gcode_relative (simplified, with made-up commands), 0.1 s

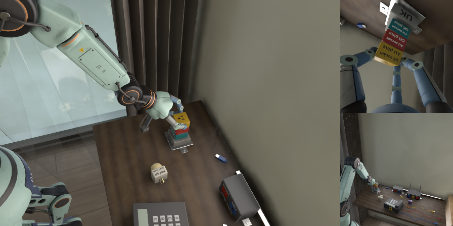R 578 -128 120, 66 -14 -74, 25 97 3, 28, tips 0 -52 146, 3 5 145, -6 5 146. Base. Camera 210 -587 847, 37 51 -78, 84 -54 4

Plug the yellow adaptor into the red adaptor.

G91 G1 X-0.4 Y0.0 Z-2.7 A0.0 B0.0 C0.0 S42.2
